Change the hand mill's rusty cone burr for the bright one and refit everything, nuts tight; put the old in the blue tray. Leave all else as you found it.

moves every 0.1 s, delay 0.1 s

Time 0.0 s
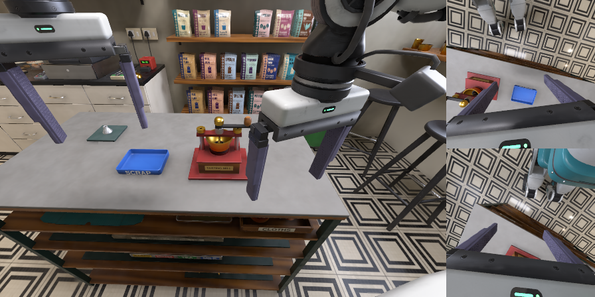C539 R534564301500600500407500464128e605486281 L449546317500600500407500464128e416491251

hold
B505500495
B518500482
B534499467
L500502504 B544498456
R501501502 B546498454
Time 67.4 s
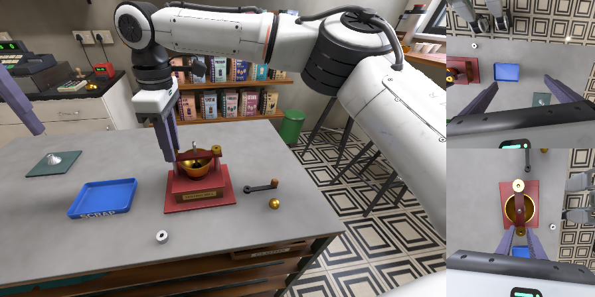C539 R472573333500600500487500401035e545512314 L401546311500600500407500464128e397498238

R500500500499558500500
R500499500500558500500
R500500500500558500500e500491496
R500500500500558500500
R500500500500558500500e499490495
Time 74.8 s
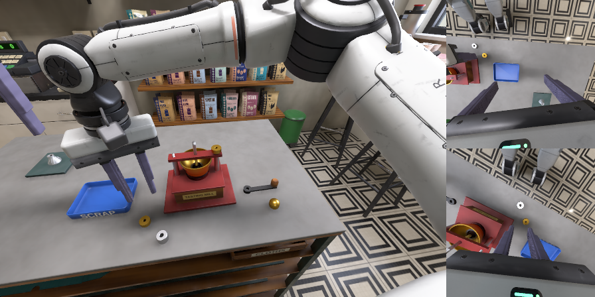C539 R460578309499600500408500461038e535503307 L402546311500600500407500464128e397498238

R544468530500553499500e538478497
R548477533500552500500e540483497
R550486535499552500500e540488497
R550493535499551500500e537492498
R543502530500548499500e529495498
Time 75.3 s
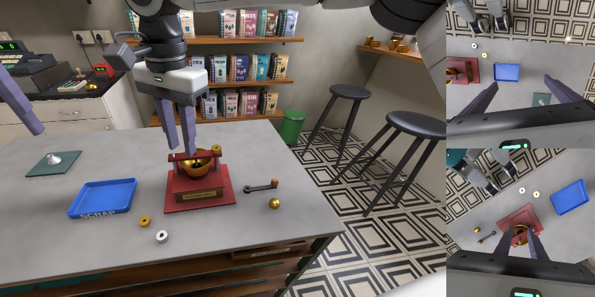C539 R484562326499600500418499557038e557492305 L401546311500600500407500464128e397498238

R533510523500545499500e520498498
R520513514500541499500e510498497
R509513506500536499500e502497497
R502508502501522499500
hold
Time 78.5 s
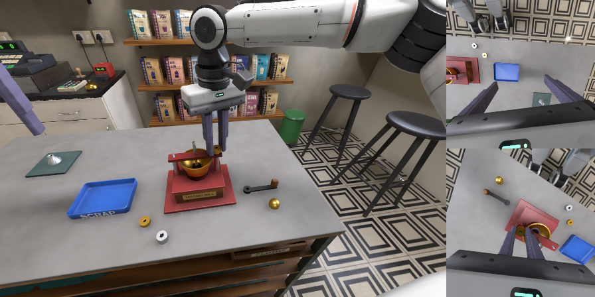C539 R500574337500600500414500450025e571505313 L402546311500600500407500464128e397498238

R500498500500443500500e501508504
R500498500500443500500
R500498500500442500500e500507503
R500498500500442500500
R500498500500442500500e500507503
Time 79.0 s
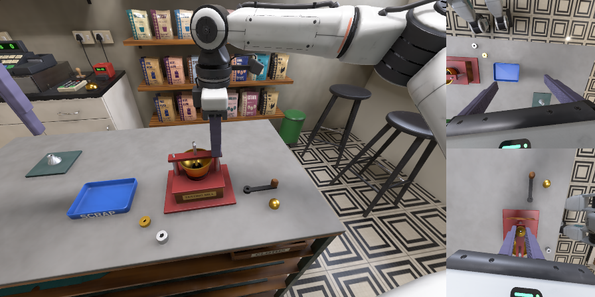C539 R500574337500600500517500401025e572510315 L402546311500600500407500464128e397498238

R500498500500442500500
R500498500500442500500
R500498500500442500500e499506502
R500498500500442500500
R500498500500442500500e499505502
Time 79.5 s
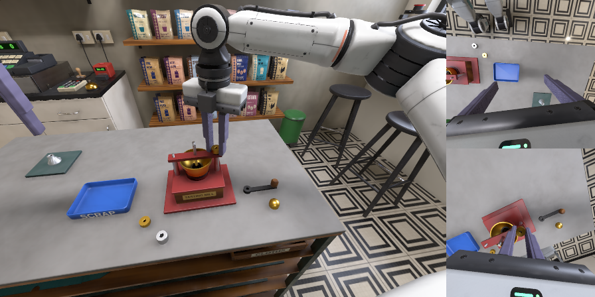C539 R500574337500600500592500461025e572515317 L402546311500600500407500464128e397498238

R500498500500442500500
R500498500500446500510
R500498500500467500500e499500500
R500498500500489500500
hold
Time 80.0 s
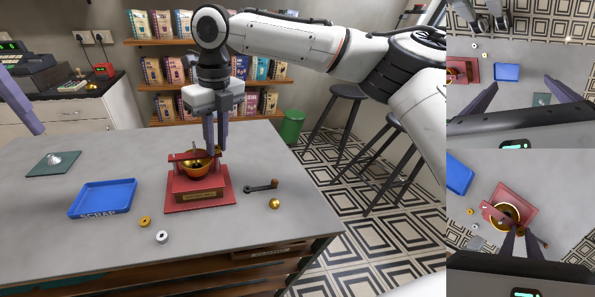C539 R500574337500600500579500561025e572518318 L401546311500600500407500464128e397498238

R500501499500504500500
R500502500500524500500
R500501500500546500500
R500500500500556500500e499493498
R500500499500558500500
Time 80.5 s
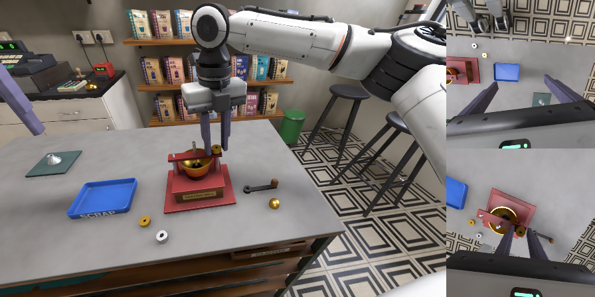C539 R500573338499600500595500530035e572517318 L402546311500600500407500464128e397498238

R500500500500558500500e500491497
R500501500500558500500
R500500500500558500500
R500500500499558500500e499492497
R500500500499558500500
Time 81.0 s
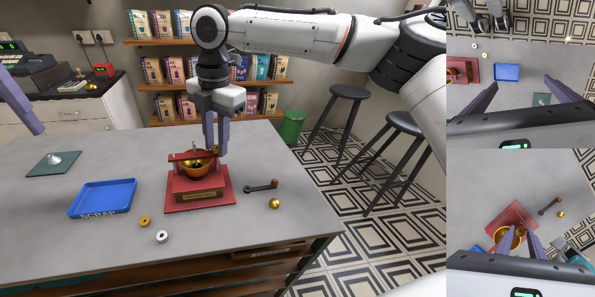C539 R500574337500600501570501428035e572513317 L402546311500600500407500464128e397498238

R500500500500558500500e499492497
R500500500500557500500
R500500500500557500500e498489496
R500500500500558500500
R500500499500558500500e498490495
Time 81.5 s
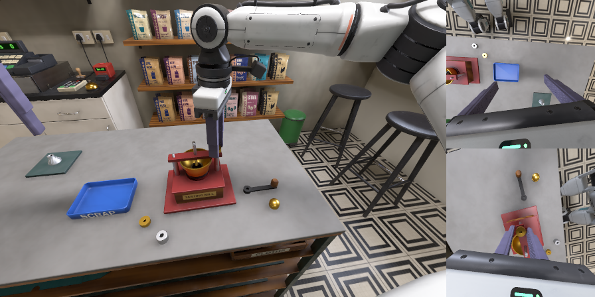C539 R500574338500600500478500403035e572508315 L402546311500600500407500464128e397498238

R500500499500558500500
R500499500500558500500e497489495
R500500500499557500500
R500500500500557500500e497489494
R500500501500558500500
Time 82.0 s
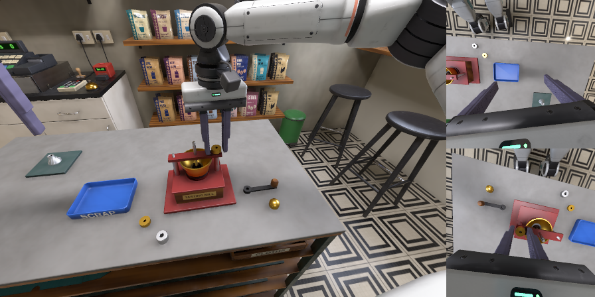C539 R500574337500600500401500487035e570502312 L402546311500600500407500464128e397498238

R500499500500558500500e497488493
R500500500500558500500
R500500500500554500465e496488492
R500500500500533500500
R500499500500511500500
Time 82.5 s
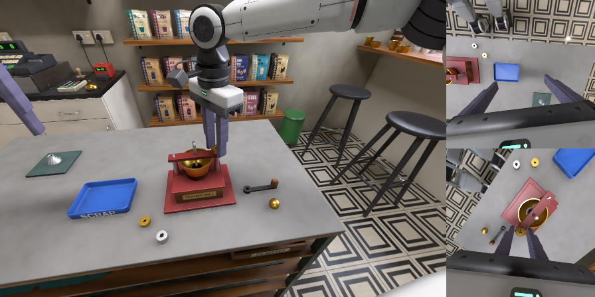C539 R500574337500600500435500576035e568496308 L402546311500600500407500464128e397498238

R500500500
hold
hold
R500500500500496500500
R500500500500475500500
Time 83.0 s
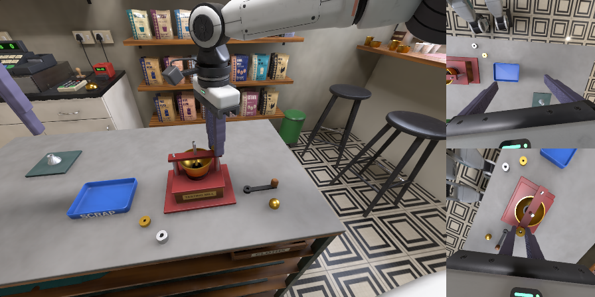C539 R500573337500600500451500587025e568495308 L402546311500600500407500464128e397498238

R500499500500453500500e505509506
R500499500500444500500
R500499500500443500500e505511506
R500499500500442500500
R500499500500442500500e503510505
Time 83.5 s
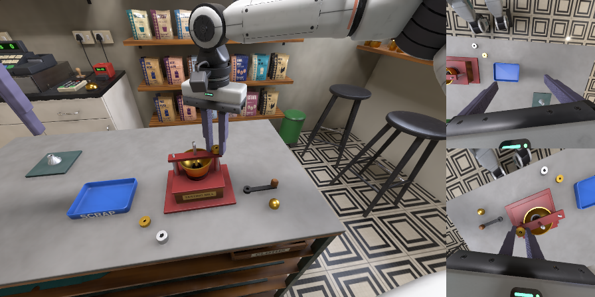C539 R500573337500600500403500525025e570500311 L402546311500600500407500464128e397498238

R500499500500442500500
R500499500500442500500e502510505
R500499500499443500500
R500499500499443500500e501508504
R499499500500442500500
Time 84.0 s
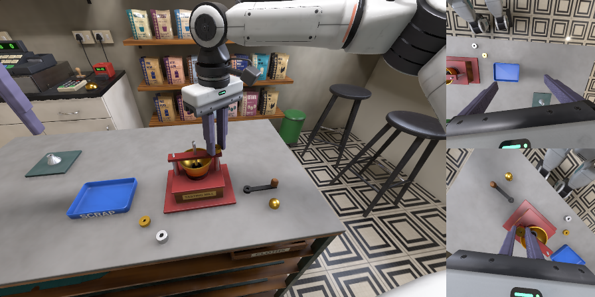C539 R500573337500600500435500424025e571506314 L402546311500600500407500464128e397498238

R499499500500442500500
R499499500500442500500e501508503
R499499500500442500500
R499499500500442500500e501507503
R499499500499442500500
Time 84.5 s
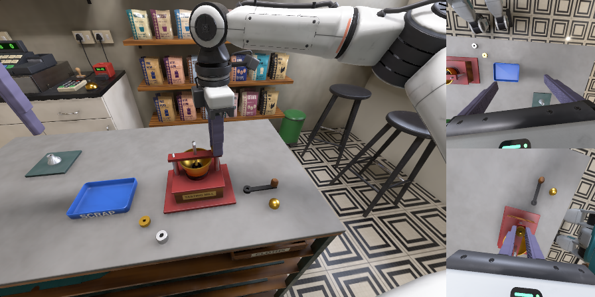C539 R500573337500600500539500408025e572511316 L401546311500600500407500464128e397498238

R499499500499442500500e500507502
R500499499500442500500
R500499499500442500500
R500499499499442500500e500506502
R500499499499442500500
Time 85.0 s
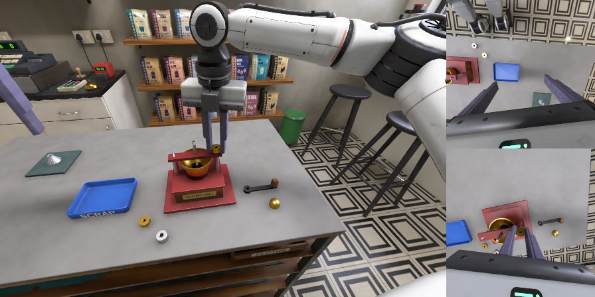C539 R500573337500600501600500493025e572516317 L401546311500600500407500464128e397498238

R500499499500446500510
R500499499500467500500e500502501
R500499499499489500500
hold
hold
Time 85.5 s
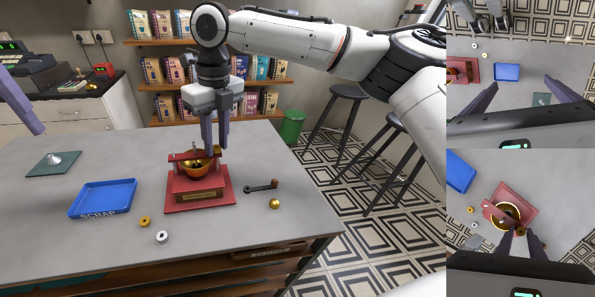C539 R500573337500600500578500562035e572518318 L402546311500600500407500464128e397498238

hold
hold
R500501500500525500500
R500501500500549500500e501494498
R500500500500557500500
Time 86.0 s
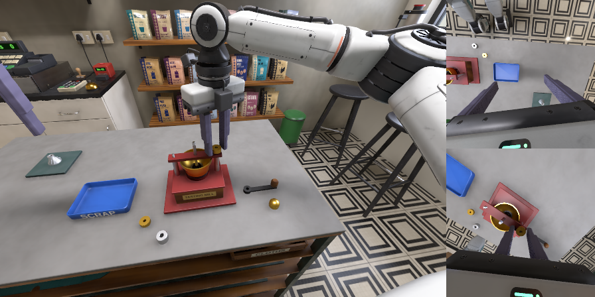C539 R500573337500600500587500550035e572518318 L401546311500600500407500464128e397498238

R500499500501558500500
R500500500500558499500e500492497
R500500501500558500500
R500500500500558500500e500491497
R501500500500557500500
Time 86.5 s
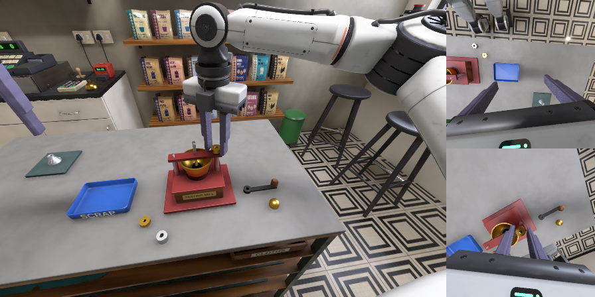C539 R500573337500600500589500455035e572514317 L402546311500600500407500464128e397498238

R500500500500557500500e499490496
R500500500500558500500
R499499500500558500500
R500500500500558500500e498491496
R500500500500558500500
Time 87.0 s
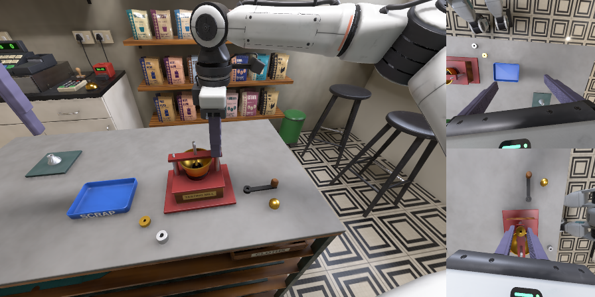C539 R500573337500600500488500401035e572509315 L401546311500600500407500464128e397498238

R500500500500557500500e499490496
R500500500500557500500
R500500500500558500500e498490495
R500500499500558500500
R500500500500558500500e498489494
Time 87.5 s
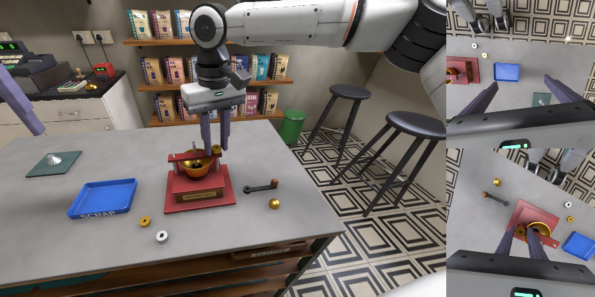C539 R500573337500600500410500456035e571504313 L402546311500600500407500464128e397498238

R500500500500558500500
R500499500500558501500e497488493
R500500500500557501500
R500500500500553500465e495488493
R500500500500533500500
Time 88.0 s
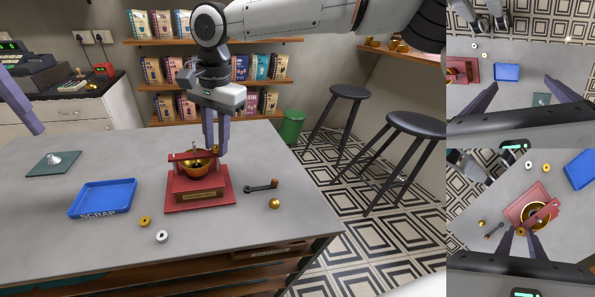C539 R500573337500600500427500569035e569497309 L401546311500600500407500464128e397498238

R500500500500512500500
R500500500
R500500500500495500500
R500500500500475500500
R500499500500453500500e504510506
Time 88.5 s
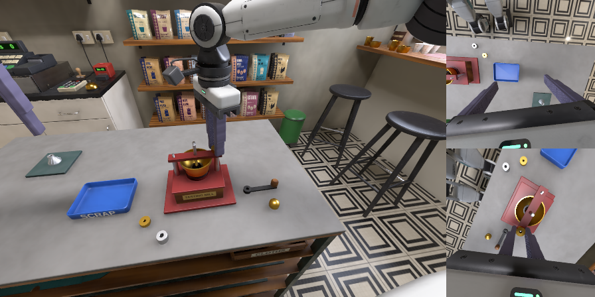C539 R500573337500600500449500586025e568496308 L402546311500600500407500464128e397498238

R500499500500444500500
R500499500500443500500e503511506
R500499500500442500500
R500499500500442500500e503510506
R500499500500442500500
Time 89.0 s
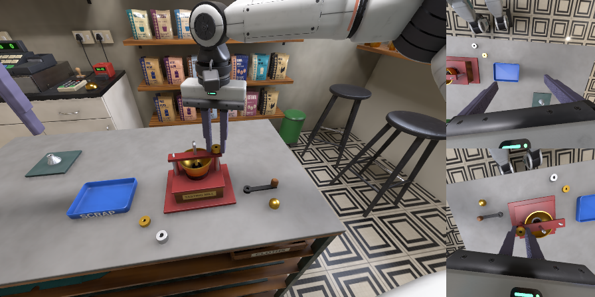C539 R500573337500600500400500503025e570502311 L402546311500600500407500464128e397498238

R500499500500442500500e502510505
R500499500500442500500
R500499500500442500500e501509504
R500499500500443500500
R500499500500443500500e499508504
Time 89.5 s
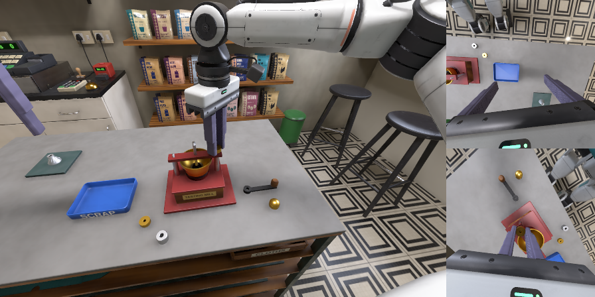C539 R500573337500600500453500412025e572507314 L401546311500600500407500464128e397498238

R500499500500442500500
R500499500500442500500e500507503
R500499500500442500500
R500499500500442500500
R500499500500442500500e499505502
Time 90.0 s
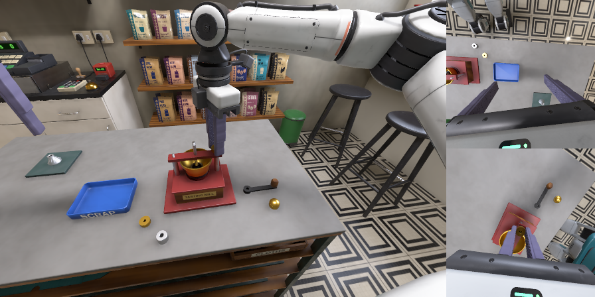C539 R500573337500600500548500413025e572512316 L402546311500600500407500464128e397498238

R500499500500442500500
R500499500500442500500
R500499500500442500500e499506502
R500499500500442500500
R500499500500447500510
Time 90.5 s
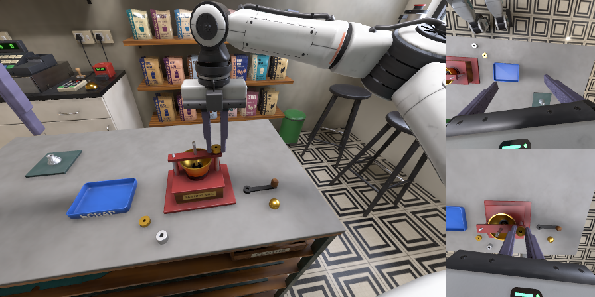C539 R500573337500600500599500516025e572516318 L401546311500600500407500464128e397498238

R500499500500467500500
Re500499500
R500499500500498500500
R500500500500504500500
R500501500500525500500
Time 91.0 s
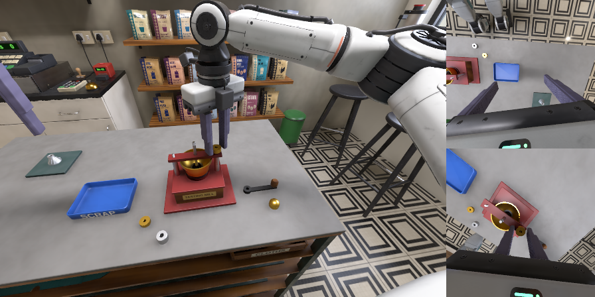C539 R500573338500600500578500563035e572518318 L402546311500600500407500464128e397498238

R500502500500547500500e500494498
R500501499500556500500
R500500499500557500500e500491497
R500500500500558500500
R500500500500558500500
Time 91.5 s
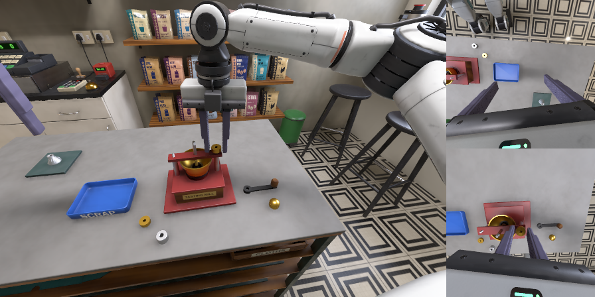C539 R500573337500600500599500487035e572515317 L401546311500600500407500464128e397498238

R500500500500558500500e500492497
R500500500500558500500
R500499500500557500500e499491497
R500500500500557500500
R500500500500558500500e499491496
